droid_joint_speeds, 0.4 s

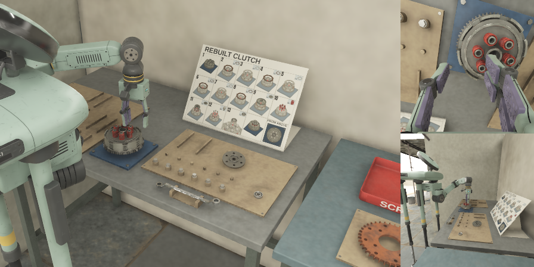R joints -78 113 66 121 58 97 109, 576 59 117, 0 0 -100, -35 94 0, 54. Torso joints 585. Base. Camera -301 -855 856, 68 50 -53, 61 -79 3

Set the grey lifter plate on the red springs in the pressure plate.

[0.78, -0.01, 0.17, -0.23, 0.19, 0.02, -0.81, 0.23, -0.001, 0.000, 0.000, 0.000]
